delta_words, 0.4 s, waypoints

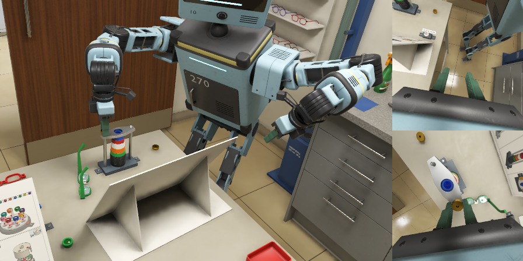R -219 721 1066, 1 100 1, 34 1 -94, 24. L 323 653 1019, -31 84 44, 81 0 58, 40. Base. Camera 888, 6 54 84, 99 -12 0

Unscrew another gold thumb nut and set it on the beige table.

R right 0 tipnear 1 ccw 54 tipright 1 close 12 L right 0 B500500500
